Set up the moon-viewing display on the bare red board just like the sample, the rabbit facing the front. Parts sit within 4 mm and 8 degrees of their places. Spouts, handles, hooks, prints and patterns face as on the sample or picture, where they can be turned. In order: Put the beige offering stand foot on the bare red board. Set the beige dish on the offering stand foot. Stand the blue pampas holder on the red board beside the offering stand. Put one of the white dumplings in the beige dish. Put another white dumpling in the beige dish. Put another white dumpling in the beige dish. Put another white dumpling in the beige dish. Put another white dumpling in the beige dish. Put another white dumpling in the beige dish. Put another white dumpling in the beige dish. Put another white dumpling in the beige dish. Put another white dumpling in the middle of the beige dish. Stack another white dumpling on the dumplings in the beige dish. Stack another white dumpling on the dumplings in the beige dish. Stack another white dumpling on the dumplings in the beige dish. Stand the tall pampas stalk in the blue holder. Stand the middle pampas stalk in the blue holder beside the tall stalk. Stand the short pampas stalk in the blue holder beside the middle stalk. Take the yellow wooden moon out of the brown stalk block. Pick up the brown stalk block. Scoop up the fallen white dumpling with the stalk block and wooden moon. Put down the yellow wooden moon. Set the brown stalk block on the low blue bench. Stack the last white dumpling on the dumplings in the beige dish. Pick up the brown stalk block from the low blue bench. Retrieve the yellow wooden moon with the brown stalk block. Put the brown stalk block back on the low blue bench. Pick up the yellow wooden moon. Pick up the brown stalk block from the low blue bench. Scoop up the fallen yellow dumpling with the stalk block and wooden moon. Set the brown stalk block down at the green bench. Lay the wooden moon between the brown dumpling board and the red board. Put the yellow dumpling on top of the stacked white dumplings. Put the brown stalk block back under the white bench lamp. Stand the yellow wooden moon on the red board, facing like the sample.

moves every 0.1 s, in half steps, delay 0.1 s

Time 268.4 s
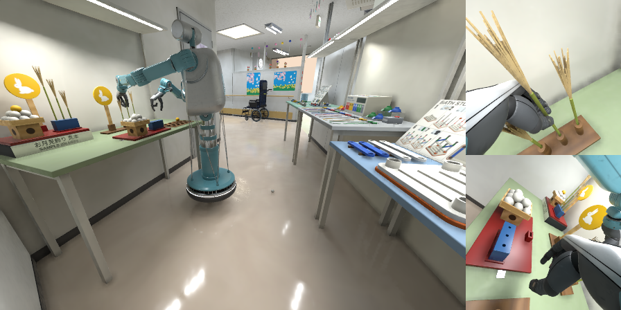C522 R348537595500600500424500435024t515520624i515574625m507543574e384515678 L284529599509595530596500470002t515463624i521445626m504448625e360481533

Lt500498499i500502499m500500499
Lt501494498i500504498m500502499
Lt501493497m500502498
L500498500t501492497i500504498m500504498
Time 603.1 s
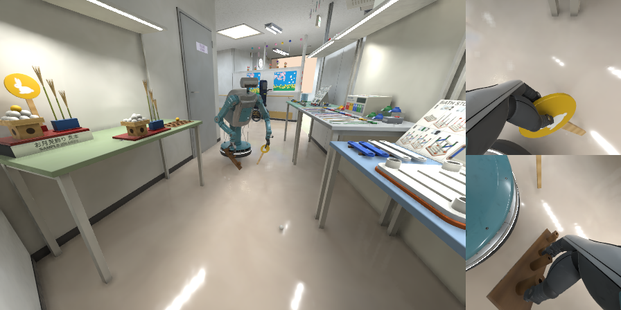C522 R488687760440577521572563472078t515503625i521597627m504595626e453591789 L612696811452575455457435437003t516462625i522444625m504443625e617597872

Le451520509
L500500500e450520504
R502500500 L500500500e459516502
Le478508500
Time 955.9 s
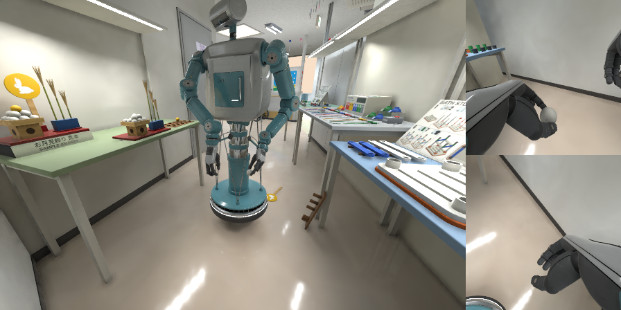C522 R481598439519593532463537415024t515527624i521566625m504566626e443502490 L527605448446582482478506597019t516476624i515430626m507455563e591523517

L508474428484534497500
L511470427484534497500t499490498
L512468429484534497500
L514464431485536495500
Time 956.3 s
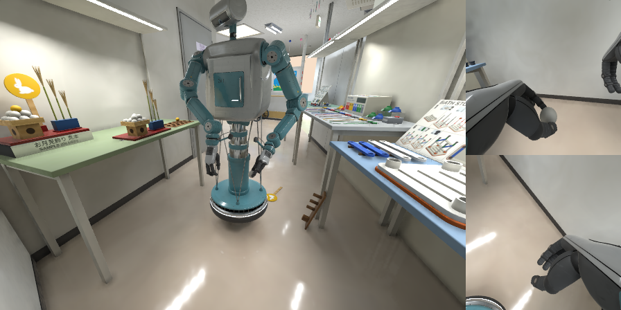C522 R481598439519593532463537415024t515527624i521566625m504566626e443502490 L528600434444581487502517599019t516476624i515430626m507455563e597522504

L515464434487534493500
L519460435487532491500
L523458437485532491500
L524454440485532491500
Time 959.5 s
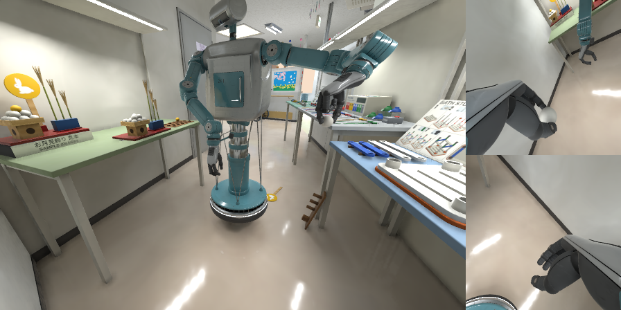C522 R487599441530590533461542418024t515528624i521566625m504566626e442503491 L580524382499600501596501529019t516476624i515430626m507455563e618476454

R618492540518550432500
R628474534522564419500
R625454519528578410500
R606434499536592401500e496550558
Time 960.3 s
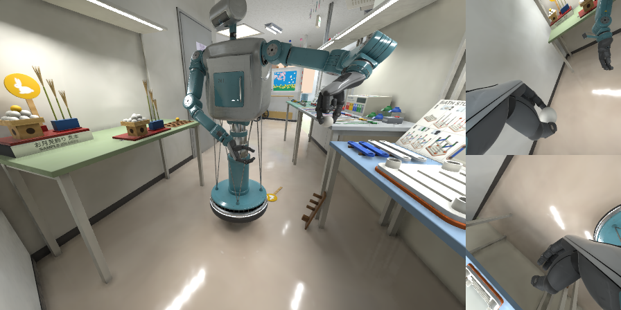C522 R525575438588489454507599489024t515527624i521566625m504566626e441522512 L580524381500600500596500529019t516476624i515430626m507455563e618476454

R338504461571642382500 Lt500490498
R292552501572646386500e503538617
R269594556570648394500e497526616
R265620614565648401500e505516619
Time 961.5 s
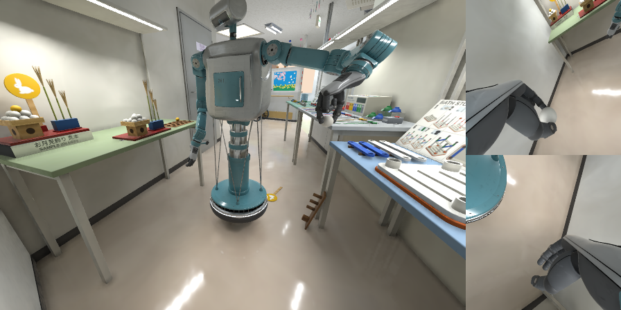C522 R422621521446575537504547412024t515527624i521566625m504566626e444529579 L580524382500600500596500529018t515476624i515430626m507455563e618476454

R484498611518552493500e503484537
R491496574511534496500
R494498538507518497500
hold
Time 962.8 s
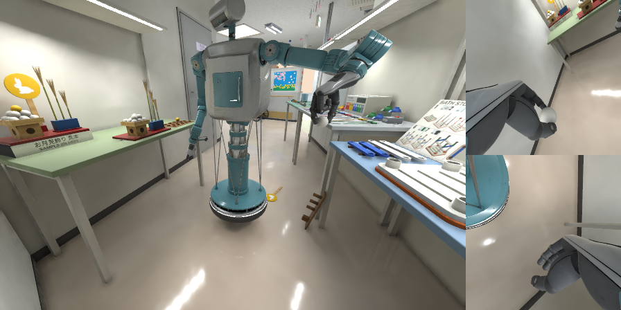C522 R419621547470572562475557422024t515527624i521566625m504566626e444525591 L573524380500600500597500526018t515476624i515430626m507455563e614476452

B498485460
B498483453
B498481447
B497478442
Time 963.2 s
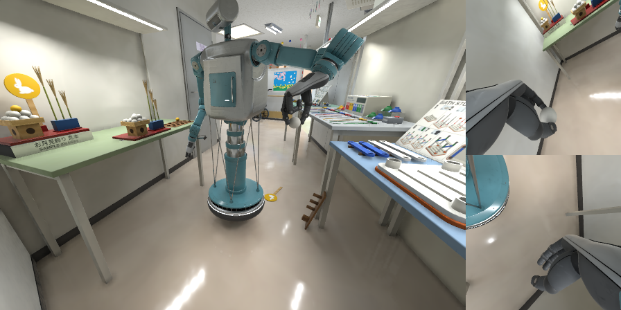C522 R415621562477572566466557425024t515527624i521566625m504566626e446525602 L549524378500600500599500514018t515476624i515430626m507455563e597476444

B496476438
B496475433
B496474429
B496472425
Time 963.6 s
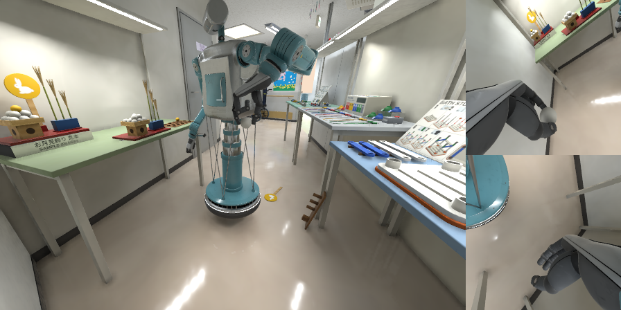C522 R413621587490572569452557433024t515527624i521566625m504566626e451525620 L509524380500600500600500495018t515476624i515430626m507455563e570476436

B495471422
B495470420
B495470419
B495470418
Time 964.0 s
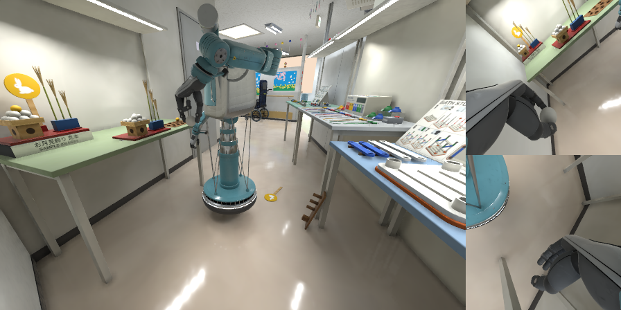C522 R417621617507572569438557446024t515527624i521566625m504566626e462525640 L462524394500600501596500472018t515476624i515430626m507455563e534476433

B495470417
B495469417
B495470419
B495471421
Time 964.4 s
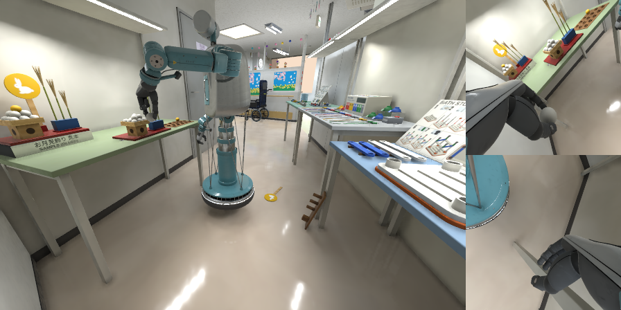C522 R430621647524572565426557464024t515527624i521566625m504566626e479525658 L416524419500600501586500449018t515476624i515430626m507455563e496476440

B496471423
B496472425
B496474429
B496476433
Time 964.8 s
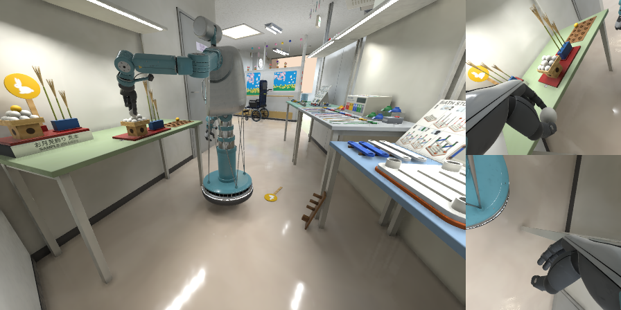C522 R447621671539572557420557482024t515527624i521566625m504566626e498525671 L381524454500600500571500430018t515476624i515430626m507455563e463476455

B496477438
B497479443
B498481449
B498483455
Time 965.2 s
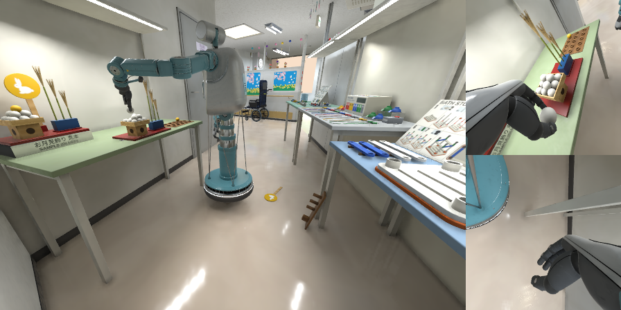C522 R466621687549572549418557498024t515527624i521566625m504566626e516525677 L359524487500600500556500417018t515476624i515430626m507455563e439476472

B498485461
B499488468
B499491475
B499493482
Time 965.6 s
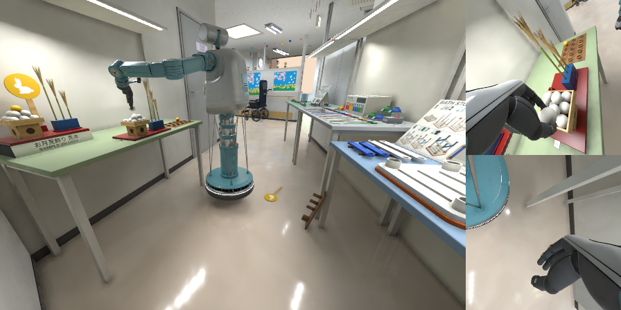C522 R480621696555572542418557508024t515527624i521566625m504566626e527525680 L348524510500600500546500411018t515476624i515430626m507455563e426476485

B499496489
hold
hold
hold
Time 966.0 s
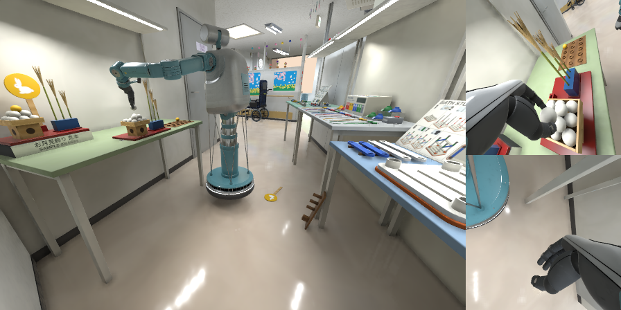C522 R484621698556572540419557511024t515527624i521566625m504566626e531525680 L346524517500600500542500409018t515476624i515430626m507455563e423476489

hold
L498500502
L487506504
L472514509
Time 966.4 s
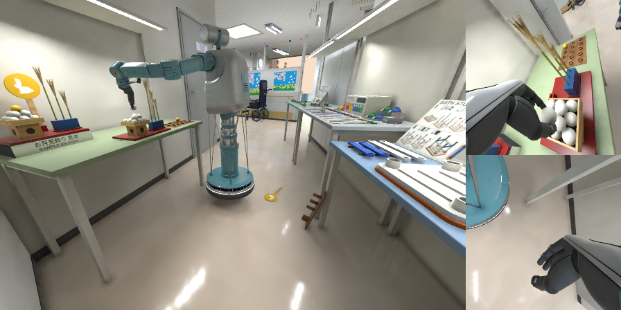C522 R484621698556572540419557511024t515527624i521566625m504566626e531525680 L345524517500600500542500409018t515476624i515430626m507455563e423476489

L454526517
L444536523
L457540520
L480536510498500502500
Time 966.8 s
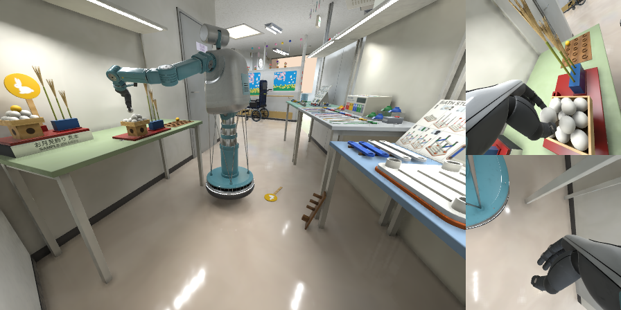C522 R484621698556572540419557511024t515527624i521566625m504566626e531525680 L337529520501600501542501409018t515476624i515430626m507455563e414484497

L496520501
hold
hold
L500500500
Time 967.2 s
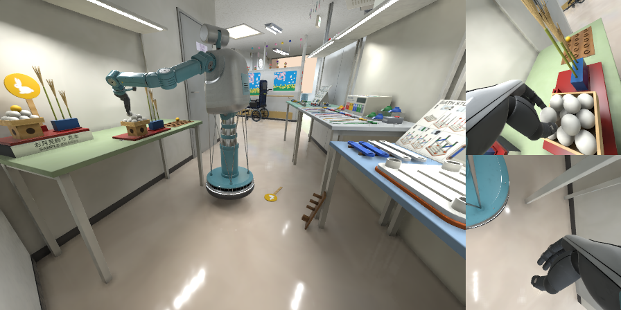C522 R484621698556572540419557511024t515527624i521566625m504566626e531525680 L334534521500600500542500409018t515476624i515430626m507455563e412486500

L500502500
L498512498
L498524498
L500528498
L500524500
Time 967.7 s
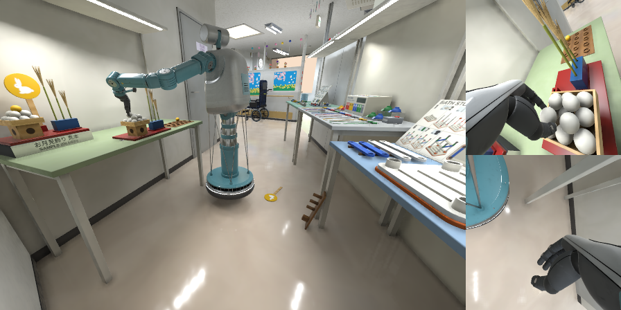C522 R484621698556572540419557511024t515527624i521566625m504566626e531525680 L334537521500600500542500409018t515476624i515430626m507455563e412487501

L500514500
hold
hold
Lt500495499i500505499
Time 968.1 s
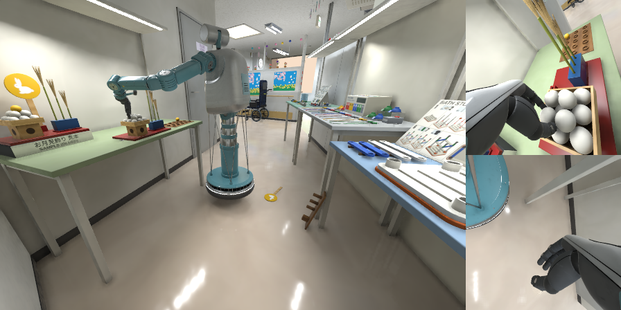C522 R484621698556572540419557511024t515527624i521566625m504566626e531525680 L334540521500600500542500409018t515476624i515430626m507455563e412488502

Lt500501500i500501500
Li500499500
Lt500501500i500498500
Lt500501500i500497500
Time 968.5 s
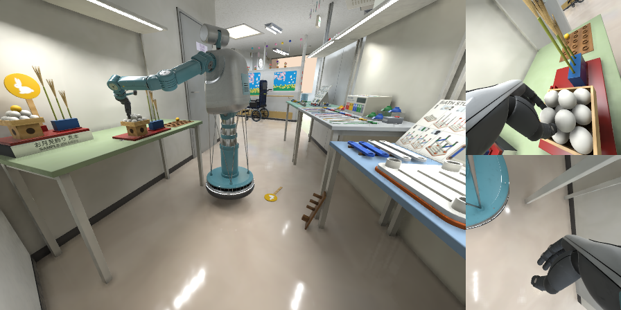C522 R484621698556572540419557511024t515527624i521566625m504566626e531525680 L334540521500600500542500409021t515478624i515430626m507455563e412488502

Lt500502500i500497500
Li500497500
hold
L500494500i500498500
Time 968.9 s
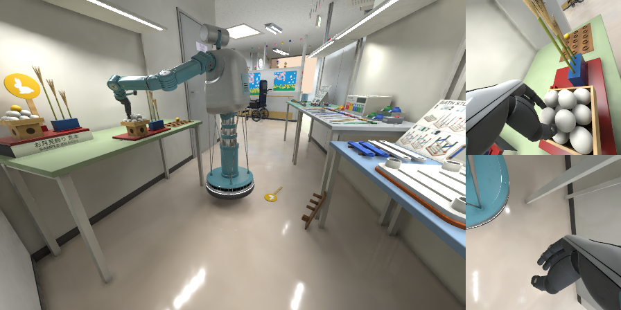C522 R484621698556572540419557511024t515527624i521566625m504566626e531525680 L334540521500600500542500409024t515480624i515427626m507455563e412488502

L500478500
L498456508m500501504
L496436522500502500500i500501500m500501506
L494422542500504500500m500500506
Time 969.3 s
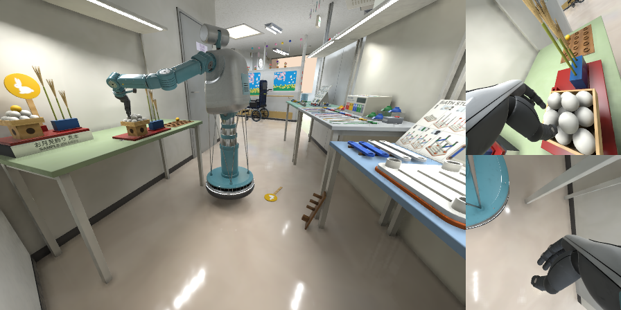C522 R484621698556572540419557511024t515527624i521566625m504566626e531525680 L334535522500600500542500409025t515480624i515425626m507455563e412487501

L492418562500506500500m500500506
L491418574500506500500m500501505
L491418576500506500500m500501504
L491418576
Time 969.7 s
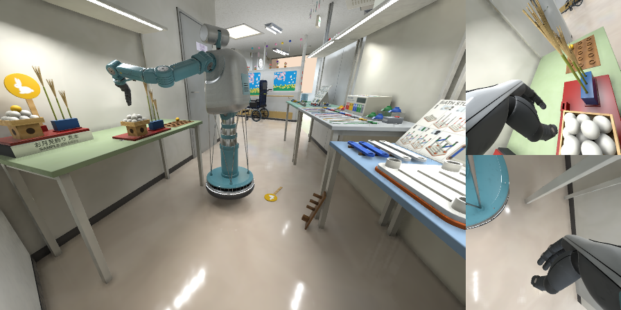C522 R484621698556572540419557511024t515527624i521566625m504566626e531525680 L332518533500600499539500408024t515480624i515426625m507456571e408483502

L491420578502506498500m500500502
L494424582502506498500
L501430588500506500500
L510440592500506500500
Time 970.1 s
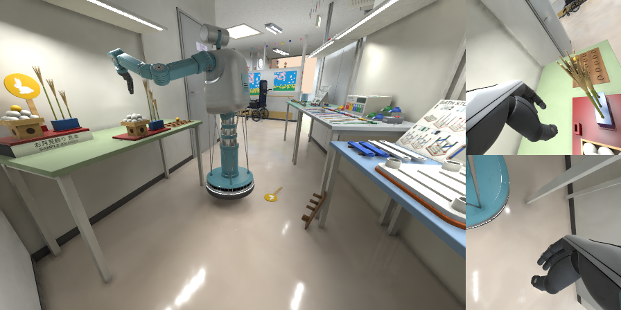C522 R484621698556572540419557511024t515527624i521566625m504566626e531525680 L331501550500600500535500406024t515480624i515426625m507457574e399480510

L517452597500506500500
L523460600500506500500
L524464603502506500500e473492544
L526468603502506500500e474490546
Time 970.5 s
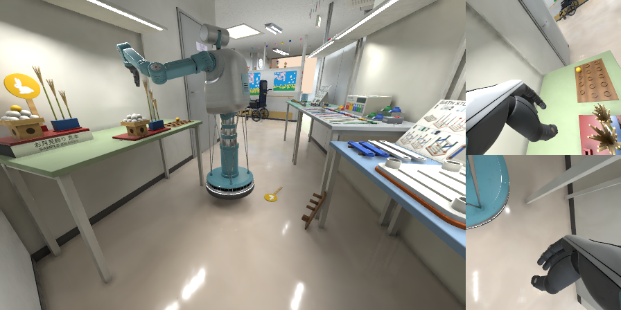C522 R484621698556572540419557511024t515527624i521566625m504566626e531525680 L334490570500600499531499405024t515480624i515426625m507457574e392478519

L528470604500506500500
L530482604500506500500
L530502604502506500500
L529528598502504500500
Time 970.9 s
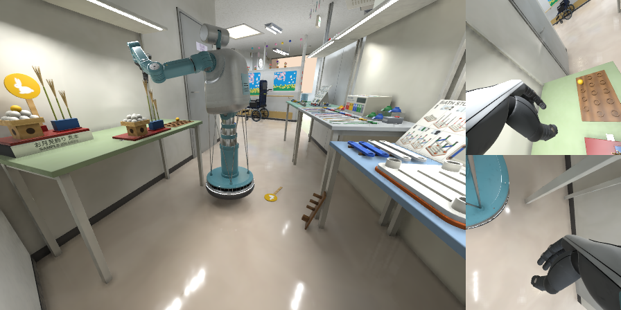C522 R484621698556572540419557511024t515527624i521566625m504566626e531525680 L340484592500600499527499404024t515480624i515426625m507457574e387476530

L529554587500504500500
L527572579500504500500
L526580575502504500500
L527582571502504500500
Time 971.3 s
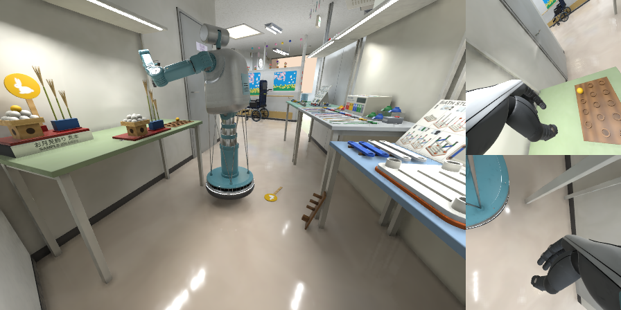C522 R484621698556572540419557511024t515527624i521566625m504566626e531525680 L345494612500600499524499403024t515480624i515426625m507457574e386482540

L527584569500504500500
L527584569500504500500
L527584571502504500500
L527584571502504500500
